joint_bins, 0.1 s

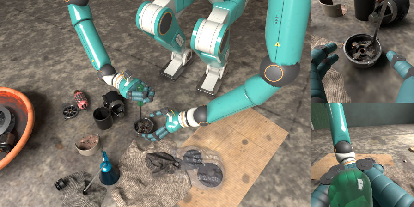R joints 61 42 -67 76 -2 43 116, 402 28 211, 7 100 -5, 100 -7 0, 0, tips 0 19 108, 12 -32 58, -12 -31 59. L joints 65 33 -84 60 -135 -23 -101, 405 -5 43, 31 -81 -50, -94 -35 -1, 91, tips 0 55 145, 12 -54 146, -12 -53 146. Torso joints 19. Camera 828 325 846, -51 -36 -78, -54 84 -4

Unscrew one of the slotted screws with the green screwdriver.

128 128 128 128 128 128 128 0 128 128 128 128 128 128 128 128 128 128 128 128 128 128 128 128 183 128 128 128 128 128 128 128 128 128 128
